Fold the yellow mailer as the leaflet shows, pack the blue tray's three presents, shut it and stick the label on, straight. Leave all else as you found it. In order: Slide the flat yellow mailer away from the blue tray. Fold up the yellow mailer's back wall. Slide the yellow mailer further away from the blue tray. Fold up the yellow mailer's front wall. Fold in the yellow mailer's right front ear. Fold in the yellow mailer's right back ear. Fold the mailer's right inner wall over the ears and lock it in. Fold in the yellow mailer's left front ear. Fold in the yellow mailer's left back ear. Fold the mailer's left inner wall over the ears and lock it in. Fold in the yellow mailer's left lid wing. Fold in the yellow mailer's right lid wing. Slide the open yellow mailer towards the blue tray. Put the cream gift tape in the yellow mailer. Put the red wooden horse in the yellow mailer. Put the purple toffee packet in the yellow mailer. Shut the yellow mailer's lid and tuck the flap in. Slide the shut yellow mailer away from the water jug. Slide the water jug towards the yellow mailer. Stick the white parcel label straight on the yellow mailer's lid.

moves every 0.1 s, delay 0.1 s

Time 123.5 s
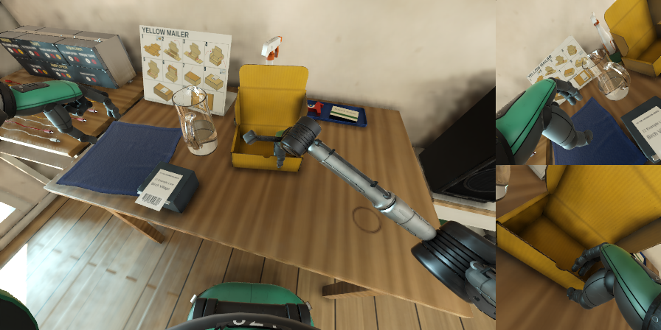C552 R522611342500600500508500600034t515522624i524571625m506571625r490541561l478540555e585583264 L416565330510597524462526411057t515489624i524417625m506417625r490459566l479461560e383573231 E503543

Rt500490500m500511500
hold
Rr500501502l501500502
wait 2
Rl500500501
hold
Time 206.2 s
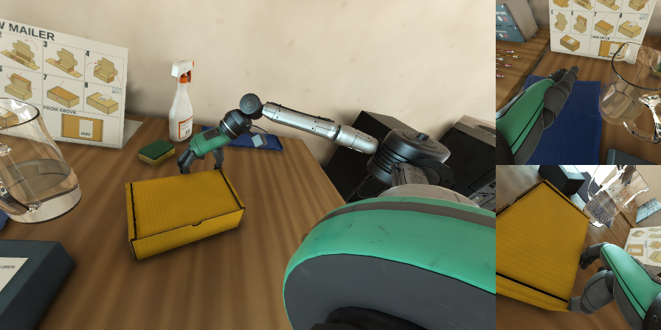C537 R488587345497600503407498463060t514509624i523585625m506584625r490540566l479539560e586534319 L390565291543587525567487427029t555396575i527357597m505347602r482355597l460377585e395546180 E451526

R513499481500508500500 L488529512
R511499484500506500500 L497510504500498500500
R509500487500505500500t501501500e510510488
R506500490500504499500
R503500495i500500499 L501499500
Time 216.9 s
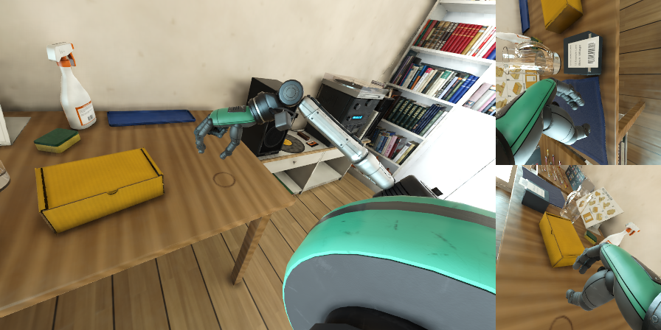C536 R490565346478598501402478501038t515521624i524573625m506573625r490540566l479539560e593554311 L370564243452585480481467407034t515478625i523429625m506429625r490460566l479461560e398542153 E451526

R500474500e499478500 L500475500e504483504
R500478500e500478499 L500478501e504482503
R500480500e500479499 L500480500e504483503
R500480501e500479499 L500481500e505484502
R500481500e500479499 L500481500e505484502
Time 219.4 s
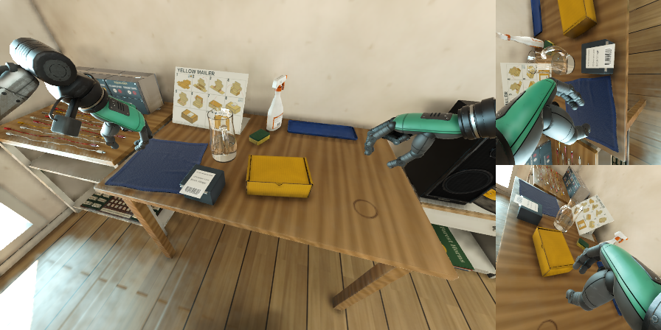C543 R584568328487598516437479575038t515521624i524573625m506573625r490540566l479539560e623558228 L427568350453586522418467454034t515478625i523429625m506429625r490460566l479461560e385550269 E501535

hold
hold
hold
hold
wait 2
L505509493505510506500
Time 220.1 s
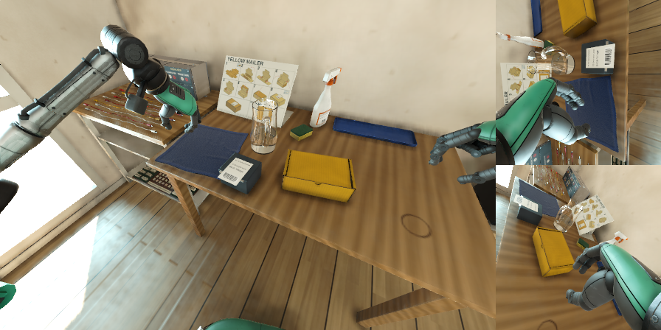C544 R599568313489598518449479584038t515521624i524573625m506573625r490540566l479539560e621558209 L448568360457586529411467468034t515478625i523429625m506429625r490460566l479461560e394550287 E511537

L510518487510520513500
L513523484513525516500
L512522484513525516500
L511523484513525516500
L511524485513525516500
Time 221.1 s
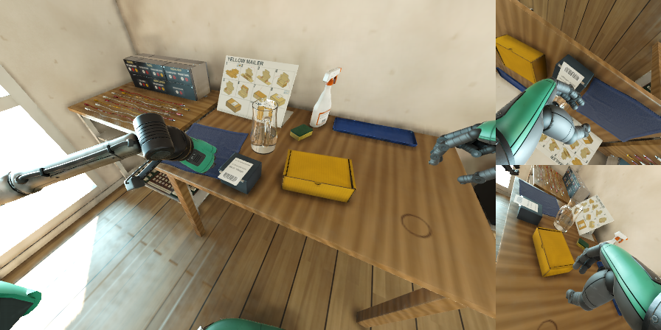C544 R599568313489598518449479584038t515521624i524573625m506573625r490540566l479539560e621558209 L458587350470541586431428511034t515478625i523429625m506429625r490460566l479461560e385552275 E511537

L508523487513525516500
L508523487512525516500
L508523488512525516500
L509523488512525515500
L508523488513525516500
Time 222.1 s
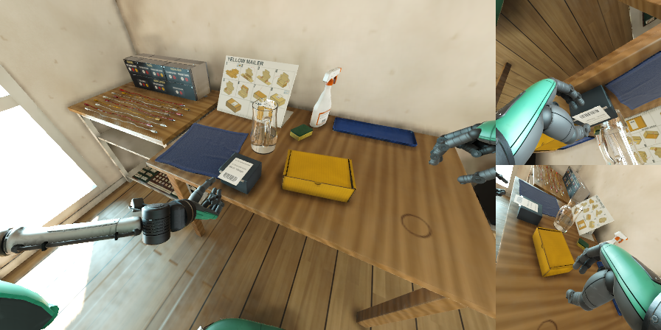C544 R599568313489598518449479584038t515521624i524573625m506573625r490540566l479539560e621558209 L470610339543501590494400504034t515478625i523429625m506429625r490460566l479461560e380555265 E511537

L502506501
hold
hold
L505500509
L510501518500499500500
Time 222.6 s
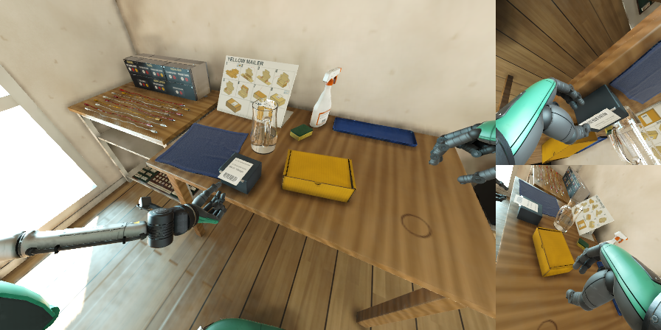C544 R599568313489598518449479584038t515521624i524574625m506573625r490540566l479539560e621558209 L473614339552500586500400500034t515478625i523429625m506429625r490460566l479461560e381557266 E511537

L512501522
L511500519
L509500515
L507499512
L504500507
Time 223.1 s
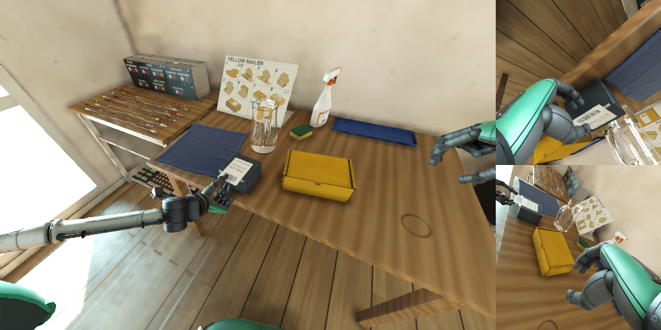C544 R599568313489598518449479584038t515521624i524573625m506573625r490540566l479539560e621558209 L478614348551500586500400500034t515478625i523429625m506429625r490460566l479461560e386561271 E511537

hold
hold
hold
Lt500494500i500505500m500504500
hold
Lt500494500i500505500m500504500
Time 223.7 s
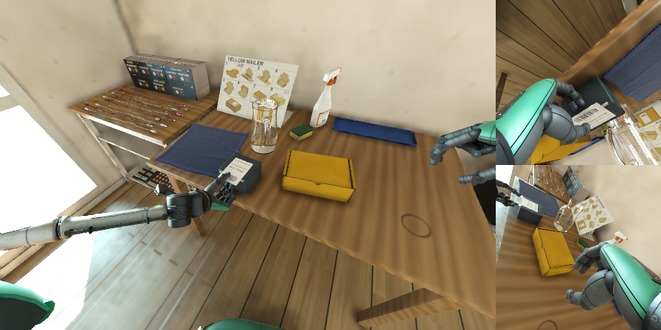C544 R599568313489598518449479584038t515521624i524574625m506573625r490540566l479539560e621558209 L479614350551500586500400500029t515475625i523432626m506431625r490460566l479461560e387562272 E511537

Lt500495500i500505500m500504500
Lt500496500i500505500m500504500
Lt500496500i500506500m500504500
Lt500495500i500506500m500504500
Lt499495500i500506500m500504500
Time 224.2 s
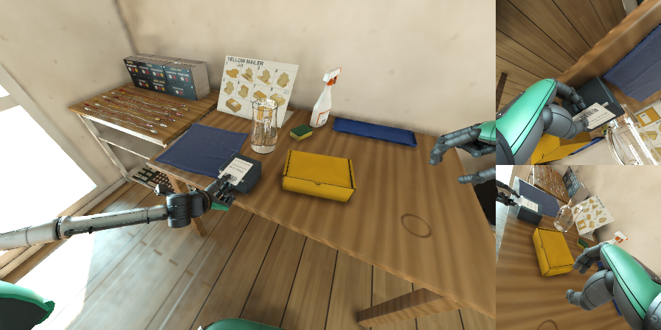C544 R599568313489598518449479584038t515521624i524573625m506573625r490540566l479539560e621558209 L479614350551500586500400500014t516468625i523440626m506437625r490460566l479461560e387562272 E511537

Lt499495500i500506500m500504501
Lt500495500i500506500m500504501
Lt500495500i500505500m500505500
Lt500495499m500506499
L500499500t500498499i500502499m500506499
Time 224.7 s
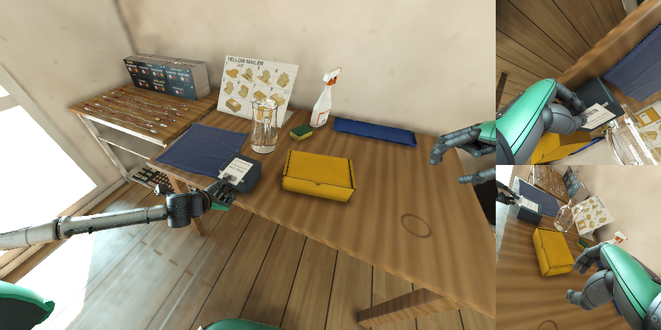C544 R599568313489598518449479584038t515521624i524573625m506573625r490540566l479539560e621558209 L479614350551500586500400500001t515461625i524448626m506444626r490460566l479461560e387562272 E511537

Lt500496499i499504499m500501500
Lt501492498i499506498m500501499r500500498l500500498
Lt501487496i498508497m500502498r500500497
Lt501486495m500503498l501500497
R500503505501498499500 L498495497i498509497m499503498r500500497
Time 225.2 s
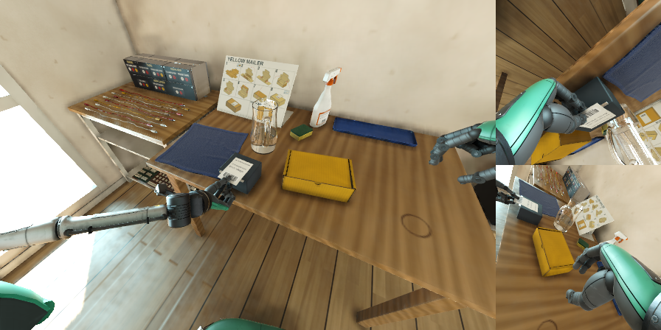C544 R599568313489598518449479584038t515521624i524573625m506573625r490540566l479539560e621558209 L479614350551500586500400500000t515460625i524448626m507447624r490460564l479461558e387562272 E511537

R500508515501495497500 L495487493r500500497l501499497
R500513522502492496500 L498477491500499501500t501488496m499504498r500500497
R501514525502491495500 L509469494499498500500i497506498m500505498r500500497l500500498
R501515525502491495500 L524469496498497500500r500500497l500500498
R501514526502491496500 L537475498497496500500
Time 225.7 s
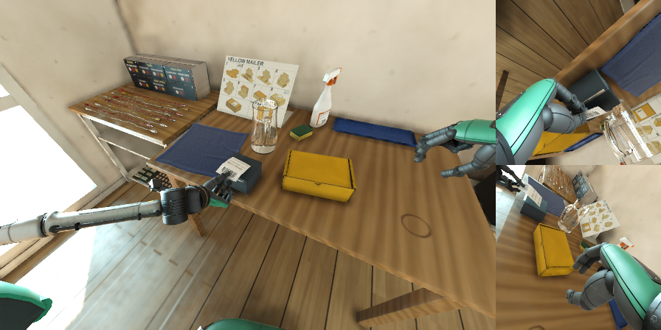C544 R600573322493598519439481577038t515521624i524573625m506573625r490540566l479539560e623555215 L480604347549500587500400501000t514459625i524450626m506446625r491460560l479460555e385559272 E511537

R500515525502491496500 L546484498497495499500t503487496r499499498l500499498e534519531
R500515525502491495500 L550490499497495499500e542522532
R499514525502491495500 L550495500497495499500
R499514525502491495500 L550497501496495499500r500499499l500499498
R500514525502491495500 L550499502496496499500
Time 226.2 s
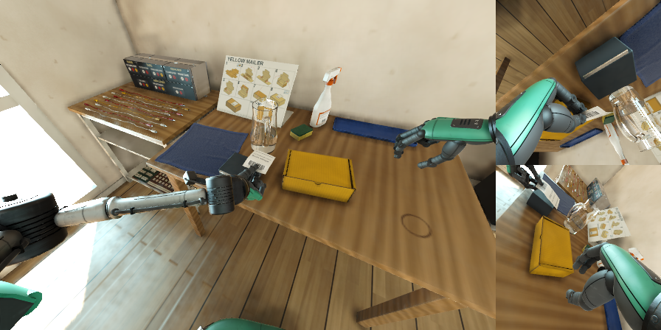C544 R600581335498598521426484565038t515521624i524574625m506573625r490540566l479539560e618562231 L504598347542505591498400507000t514459625i523450626m506446625r490459558l478459552e403568286 E511537

R500514524502491495500 L550499502497496500500
R500514524502491495500 L549500502497495500500m499506497r500499499
R500515525502491495500 L550499501496495499500
R500514525502491495500 L550499501496496499500
R500514524502491495500 L549499502497496499500
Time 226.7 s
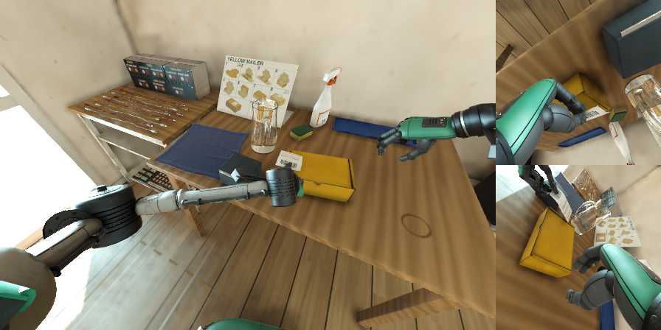C544 R600588348502597523415490551038t515521624i524574625m506573625r490540566l479539560e611564246 L529598348534511593496401513000t514459625i523450626m506446625r490458556l478458551e431575295 E511537

R500514524502491495500 L549499503497496499500
R500515524502491495500 L550498503496495499500
R499511519502493496500 L546499503496496499500
R499505510 L540502504497497499500e543485498
L527504505498498500500e529484501
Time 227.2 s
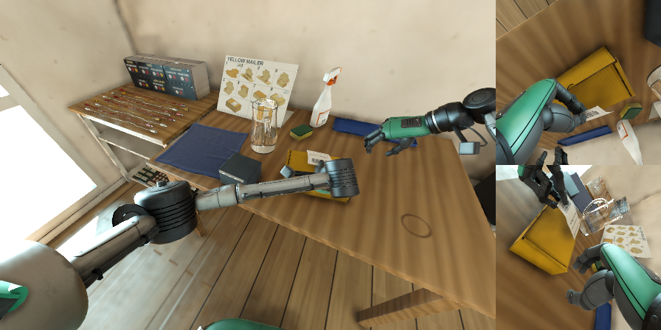C544 R600595359506596527407495538038t515521624i524573625m506573625r490540566l479539560e603561260 L554599349527517595494402519000t514459625i523450626m506446625r490458556l478458551e460573295 E511537

L512501503e514490501
Le502498501
L499499500500500499500
hold
L500500500
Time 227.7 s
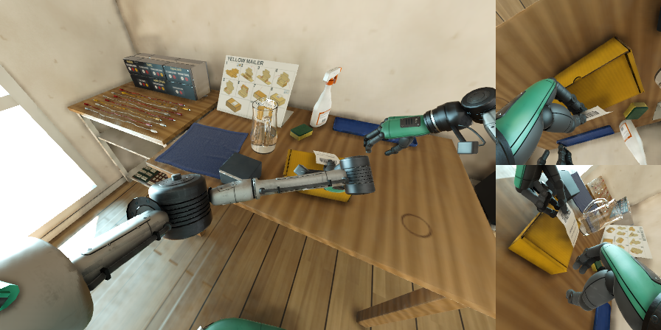C544 R600595360506596527408495538038t515521624i524574625m506573625r490540566l479539560e602561261 L559599350525518595493402520000t514459625i523450626m506446625r490458556l478458551e468568296 E511537

R490501503 L500503500499501498500e497498502
R470503508 L500508500496501496500e493496504
R454504513 L500512500494501495500e493494505
R448505514 L499515500494501498500e496493505
R450505514 L499512500496501500500e498493504
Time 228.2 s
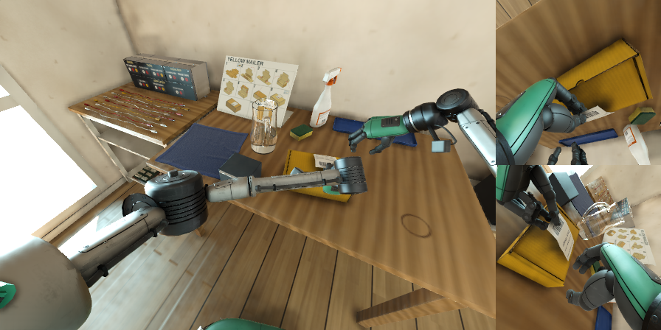C544 R587596364506596527408495538038t515520624i524573625m506573625r490540566l479539560e600563263 L559603351527522594489404525000t514459625i523450626m506446625r490458556l478458551e466567297 E511537

R452506514
R460509511 L500501500
R471514508
R485515504
R494508501
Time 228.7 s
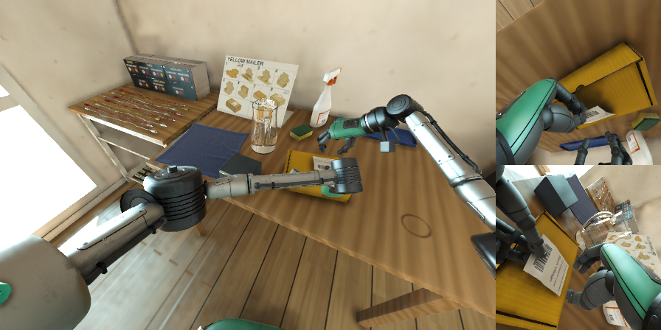C544 R567602369506596527408495538038t515521624i524574625m506573625r490540566l479539560e591566268 L559606351527524593489405528000t514459625i523450626m506446625r490458556l478458551e466565298 E511537

hold
hold
hold
R500505500
R500513500
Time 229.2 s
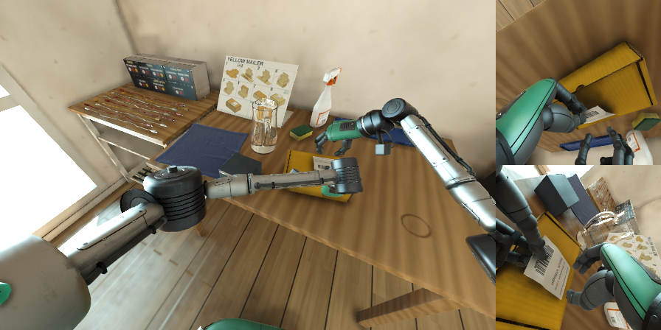C544 R566603369506596527408495538038t515520624i524574625m506573625r490540566l479539560e590567268 L559606351528524593489405528000t514459625i523450626m506446625r490458556l478458551e466565298 E511537

R500520499
R500522499
R500522499
R499522499
R500521499
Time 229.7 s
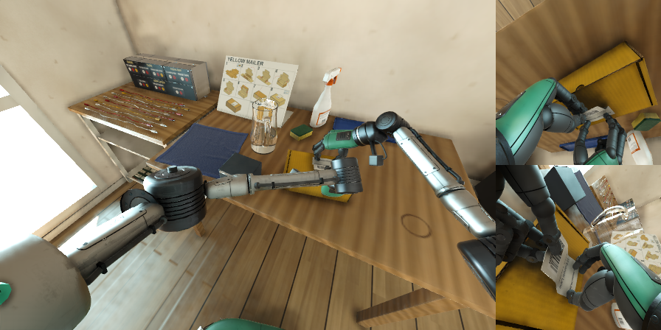C544 R566612370506596528408495538038t514520624i524573625m506573625r490540566l479539560e589570267 L559606351527524593489405528000t514459625i523449626m506447625r490458556l478458551e466566298 E511537

R501518499i500500501
R502515500i500501501
R502513500t503505500i501500500m500497499r500500499l500500499
R502511500t503510499i500498500m500495499r500500497l501500497
R502510500t503510499i500497500
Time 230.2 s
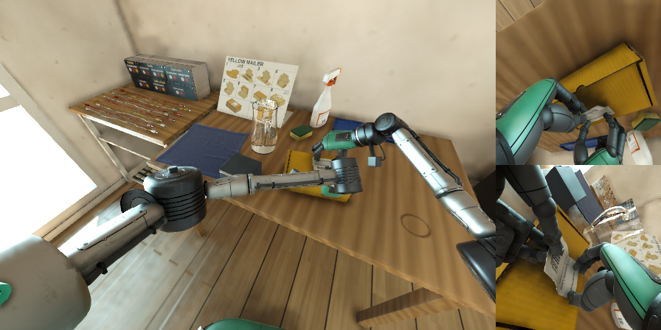C544 R566612370506596528408495538037t513520624i523573625m506572625r490540566l478539559e589570268 L559606351527524593489405528000t515459625i523449626m506447624r490458556l478458551e466566299 E511537

Rr500500497l501501497
Rt503506500m500501500r500500497l501501497
Rt503502500i500498500m500502500r500500497
Rt502500500m500503500l500501498
Rt502498501i501499500r500501499
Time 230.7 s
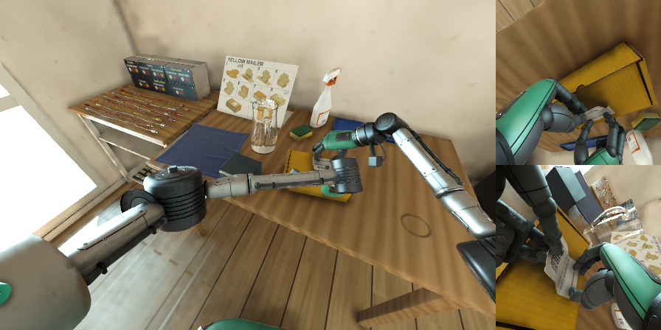C544 R566612370506596528408495538030t513526623i523572625m506570625r490540561l479540555e589570268 L559606351528524593489405528000t515459625i523449626m506447625r490458556l478458551e466566298 E511537

R502509500t502497501i501500500r500501500l500500501 L500499500t501493498i499503499m500503499
Rr500501502l500499502 L500498500t501500500i500499500m500501500e499495503
Rt502496501m500501500 L500497500t500501500m500499500e499492505
R501509499r500500502l500500502 L500496500t500501500i500498501m500498500e499491505
Rl500500502 L500496500499500500500t500501499i500494501m500498499e499493503
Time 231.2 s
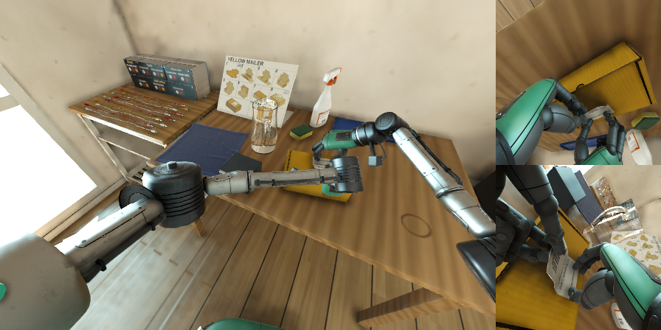C544 R566612370506596528408495538031t514526623i524572625m506572625r490541562l479539556e589570267 L559605351528524593489404528000t514462625i523448626m506446625r490458556l478458551e466564299 E511537

Ri500501501r500499502 L500496500t500502500m500497500
L500498497t500508500i499490499m500492500r500501504l500501503
L499499493t500509499i500487498m500488499
Rt502496501 L498501491i500487498m500489499r500503504l501502506
L498501489t501503500i500494497m500494498r500501505l500501503
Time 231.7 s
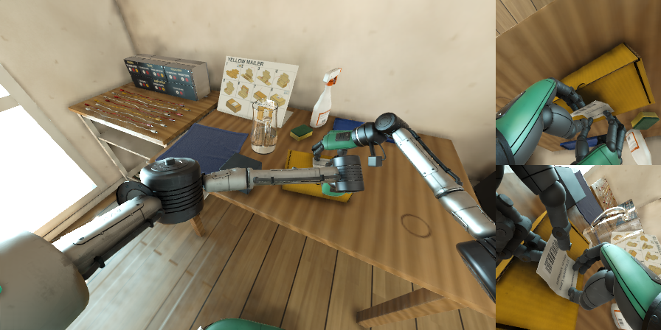C544 R566612370506596528408494538032t513525623i523571625m506572625r491540564l479540558e589570267 L559603350527524593489405528022t514469624i523432626m506431626r490459560l478459553e465562300 E511537

Rl500500501 L493500483i500501497m500500498
L485497473i500504498m500503498r500499503l500500502
L482497473i500506499m500505499r500500502
R502509500 L489498484i500507499m500505500r500500502
Rt501496501m500501501r500500502l501500501 L496500497i500505500m500505501l500500502
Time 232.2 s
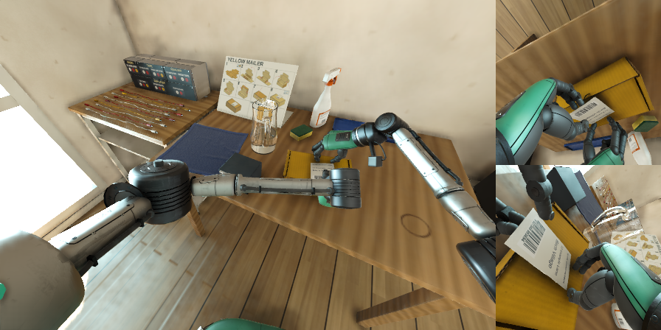C544 R566612370506596528408495538034t514523624i523572625m506572625r491540564l478539559e589570268 L553602340528524593489405528025t515471625i523432623m506430624r490460565l478460558e459564301 E511537

R502508500t501496501i501502500 Li500504501m500505501
Rt501495501
R502509500 Li500502501l501500501
Rt501494501i501502500 Lm500501500
L502502502
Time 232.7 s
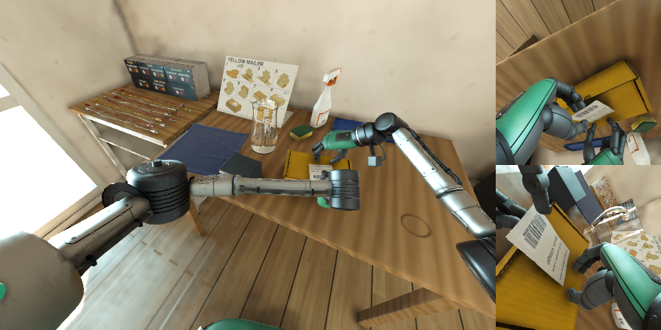C544 R566612370506596528408495538035t514523624i523572625m506574626r491540566l479539560e589570268 L553602340528524593489405528019t515470625i523437625m506435625r490460566l479461560e458564301 E511537

Rt502493502i501503501 Li500500501
Rt502492502 Li501499501
Rt502492501
Rt502491501
R502508500t502491501 Li500499500
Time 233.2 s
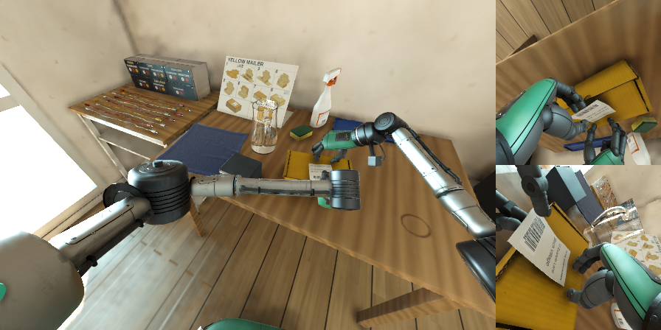C544 R566612370506596528408495538036t515523624i524573625m506574626r491540566l479539560e589570268 L553603340528524593489405528019t515470625i524437626m506436625r490460566l479461560e459564301 E511537

R501499500t502491501
R500489499t502490501 L501501502
R500483497495500502500i500501500 L502500504498500501500i499499500
R499483494490500503500t499503500i499499500 L504498506496501501500
R498486493487500504500t499506500 L505497506494501501500
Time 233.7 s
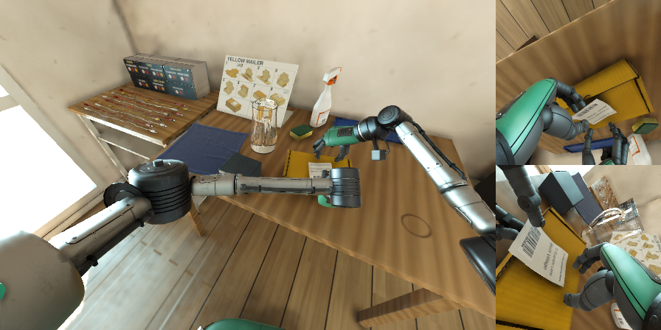C544 R565607368505597523408496538046t516513625i524575626m506574626r491540566l479539560e589568268 L554603340527526592490405530020t515470625i524436626m506436625r490460566l479460560e459564300 E511537

R499488493488500504500t499506499 L506498507494501502500
R499493494491500503500 L507500509493501502500
R499498494 L508502509491501503500
R499501494498500500500 L508502509490501503500e514488501
R499502494499500500500 L508502509491501503500i500501499e514484502
